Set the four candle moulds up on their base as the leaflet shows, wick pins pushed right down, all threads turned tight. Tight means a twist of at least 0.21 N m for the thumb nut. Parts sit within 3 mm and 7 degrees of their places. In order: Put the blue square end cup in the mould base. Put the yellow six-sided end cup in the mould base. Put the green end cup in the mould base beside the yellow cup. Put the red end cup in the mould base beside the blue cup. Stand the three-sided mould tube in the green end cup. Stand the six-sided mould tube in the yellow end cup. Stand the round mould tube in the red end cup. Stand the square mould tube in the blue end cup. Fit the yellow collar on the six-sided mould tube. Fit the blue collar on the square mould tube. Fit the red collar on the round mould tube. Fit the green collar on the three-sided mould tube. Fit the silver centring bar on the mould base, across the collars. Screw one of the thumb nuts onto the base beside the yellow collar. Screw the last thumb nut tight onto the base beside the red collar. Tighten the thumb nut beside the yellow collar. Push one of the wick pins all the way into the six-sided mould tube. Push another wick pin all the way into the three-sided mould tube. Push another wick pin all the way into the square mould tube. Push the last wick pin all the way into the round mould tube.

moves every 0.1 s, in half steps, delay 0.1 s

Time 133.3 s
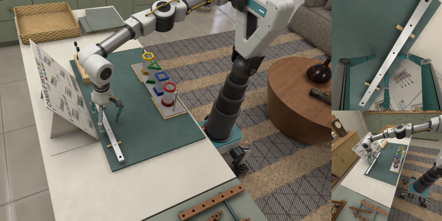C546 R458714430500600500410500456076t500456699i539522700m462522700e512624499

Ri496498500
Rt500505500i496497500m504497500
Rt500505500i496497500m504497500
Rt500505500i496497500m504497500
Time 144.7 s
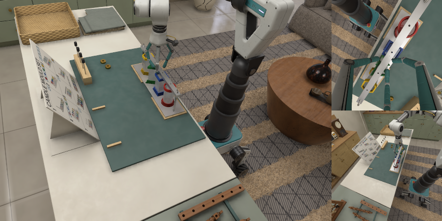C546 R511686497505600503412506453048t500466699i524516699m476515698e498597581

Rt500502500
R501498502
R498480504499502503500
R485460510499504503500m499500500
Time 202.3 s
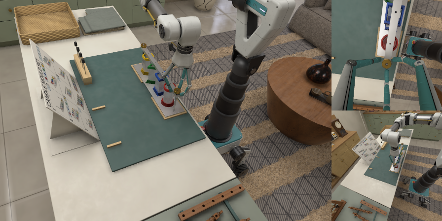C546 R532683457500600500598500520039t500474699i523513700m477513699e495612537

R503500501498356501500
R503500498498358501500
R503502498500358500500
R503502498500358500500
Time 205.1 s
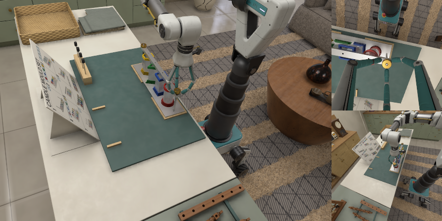C546 R533683457500600500514500401033t500477699i519511700m480512699e495608537

Rt500504500i495497500m504498500
Rt500504500i499500500m504498500
Rt500504500m499500500
Rt500503499i493496498m505497499
Rt500508497i485491495m512493496
Rt500510496i482490493m516491494
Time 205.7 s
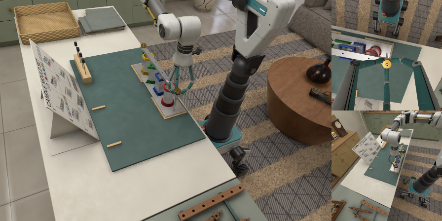C546 R532683457500600500514500401026t500482699i517510700m483510699e495608537

Ri483491494
Rt500510497
Rm514493495
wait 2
R503502498500544500500
R503502498500588500500
R502502499500622500500
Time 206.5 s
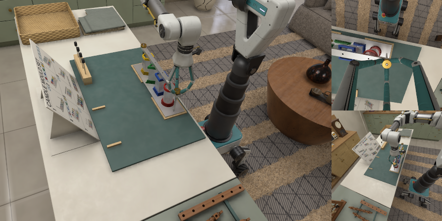C546 R532683457500600500510500400024t500482699i516508700m484510699e495608537

R502502499501636502500e500494500
R502502499501640502500
R502502499500642500500
R502502499500644500500i483493494
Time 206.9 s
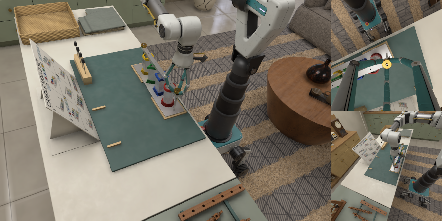C546 R533683457500600500444500417024t500482699i516508700m484510699e495608537

R503502501500644500500
R503502501500644500500
R503502501500644500500i481493494m515492495
R503502501500644500500t500510497
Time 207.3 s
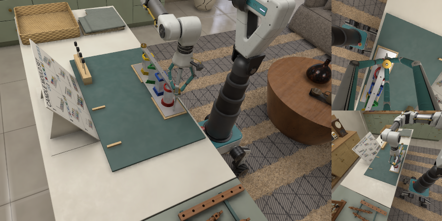C546 R533683457500600500402500481024t500482699i516508700m484510699e495609537

R503502501500644500500e499494503
R503502501500644500500t500512496i479492492m517491493
R503502501500644500500t500514496i477490492m519490493
R503502501502642499500t500514495i476490491m520489492
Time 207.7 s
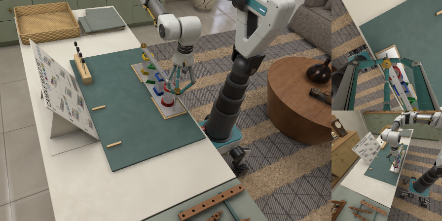C546 R532683457500600500417500556024t500482698i516509700m484510699e495609537

R503502501502642499500
R503502501502644499500
R503500501500644500500
R503500501500644500500
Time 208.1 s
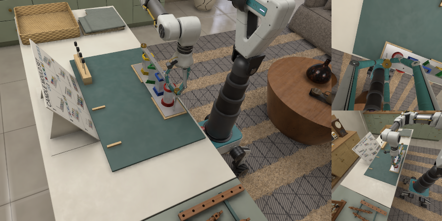C546 R532683457500600500481500598023t500482698i516508700m484509699e495610537

R504502499500644500500
R504502499500644500500
R504502499500644500500t500512497i479493493m517492494e499496503
R504502499500644500500t500509498i482494494m514494495
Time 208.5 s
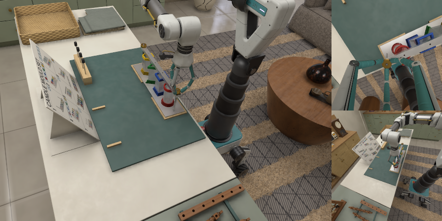C546 R532683457500600500556500583023t500482698i516508699m484509699e495612537

R504502499502642499500
R504502499502642499500i482494494
R504502499500644500500t500511497i481494494m516493495
R504502499500644500500t500512496i479493493m518492494
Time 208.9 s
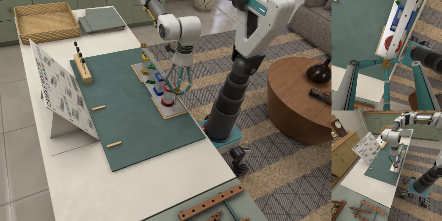C546 R532683457500600500598500520024t500482699i516509700m484509699e495612537

R504502499500644500500t500514496i477491492m520490493
R503502498500644500500t500515495i476491491m521490492
R503502498500636500500t500511497i482493494m516493495
R503500498500600500500t500503499i494497498m506498498
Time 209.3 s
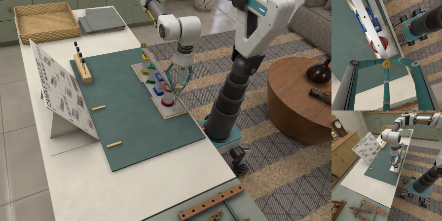C546 R532683457500600500583500444023t500482699i515509699m483509699e495613537

R503500498500558500500t500499500i501500500m500501500
Rt500498500i501501500m499501500
Rt500498500i501501500m498501500
Rt500498500i501502500m498501500
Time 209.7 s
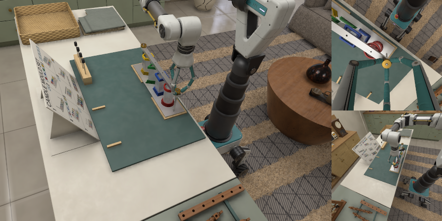C546 R532683457500600500552500415027t500480699i518509700m482510699e495614537

Rt500495500i505504500m496502500
Rt500495500
hold
hold
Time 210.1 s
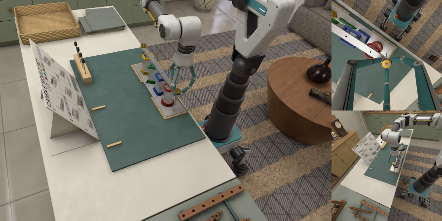C546 R533683457500600500551500414037t500475699i522512700m479512699e495614537

hold
Rt500500501
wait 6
R502502499500456500500e498486504
R502502499500412500500
R502502499500378500500
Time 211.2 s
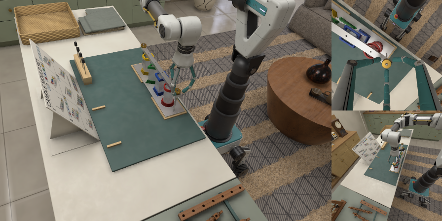C546 R533683457500600500555500417039t500474700i523513700m478513699e495614537

R503500501500364500500
R503500501500360500500
R503500501498358501500
R502502499498358501500
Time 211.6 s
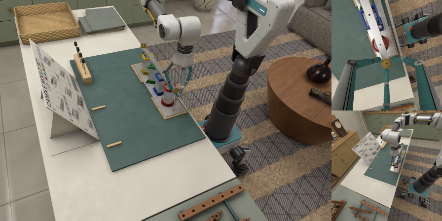C546 R532683457500600500596500471039t500474700i523513700m478513699e495612537

R503502498498356501500
R503502498501356502500
R503502498501356502500
R503502501500356500500
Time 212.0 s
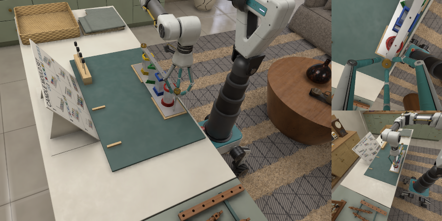C546 R532683457500600500588500547039t500474700i523513700m478513699e495612537

R503502501500356500500e499486506
R503500501500356500500
R503500498498356501500
R503502498500358500500
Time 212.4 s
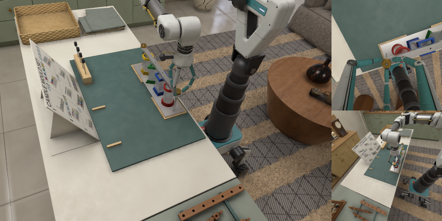C546 R532683457500600500529500596039t500474700i523513700m478513699e495611537

R502502499500358500500
R502502499500358500500
R502500499500356500500
R503500501498356501500
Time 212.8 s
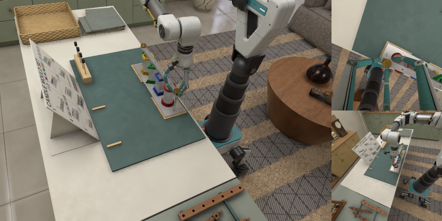C546 R532683457500600500453500588039t500474700i523513700m478513699e495610537

R503502501498356501500
R503502501500356500500
R502502499500356500500
R503502498500356500500
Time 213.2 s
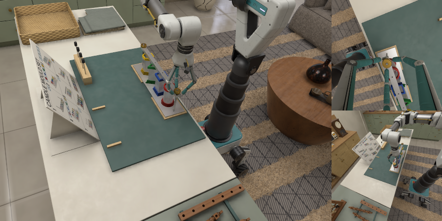C546 R532683457500600500404500529039t500474700i523513700m478513699e495610537

R503502498500356500500
R502500499500356500500e500486500
R502500499500356500500
R502500499500358500500
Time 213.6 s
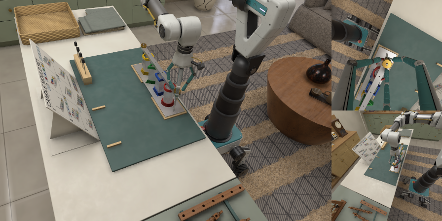C546 R533683457500600500412500453039t500474700i523513700m478513699e495609537

R504502499500358500500
R504502499500358500500
R504502499500364500500
R503502501500400500500
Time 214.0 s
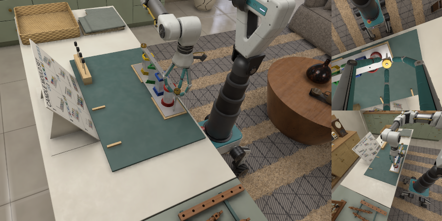C546 R532683457500600500470500404039t500474700i523513700m478513699e495608537

R502502499500442500500
hold
Rt500504500i497498500m502499501
Rt500506500i495497500m504498501
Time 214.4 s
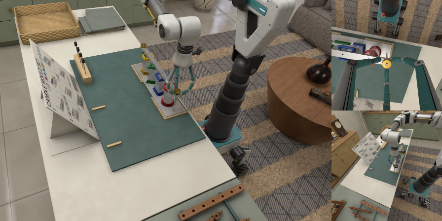C546 R532683457500600500513500401039t500474700i523513700m478513699e495608537

Rt500506500m504498500
Rt500506500i495497500m506497500
Rt500506500i495497500m506497500
Rt500501500i495497500m501499500
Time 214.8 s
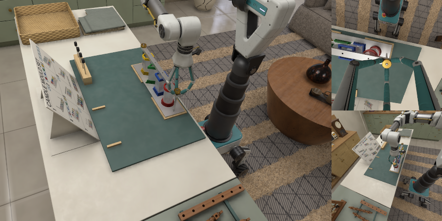C546 R532683457500600500514500401028t500480700i518510700m482511700e495608537

Rt500505498i494497498m506496497
Rt500512495i486492494m514491494
Rt500516494i482489492m520489492
Rt500513496i485491494m516491494
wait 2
R504500499500542500500
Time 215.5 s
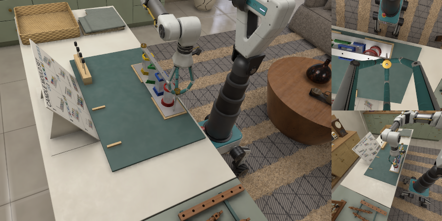C546 R532683457500600500514500401024t500482699i516509700m483510699e495608537

R504500499500586500500
R504500499500622500500
R503500498501636502500e498494504
R503500498501640502500i484492494m516489494
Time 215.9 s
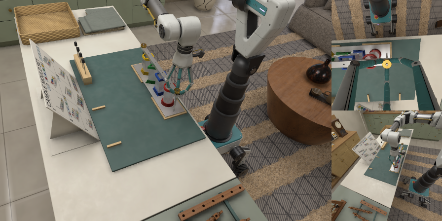C546 R532683457500600500479500402024t500483699i516509700m484510699e495609537

R503500498500642500500
R502500499500644500500t500513496i482492493
R502500499500644500500m517489493
R502500499500644500500
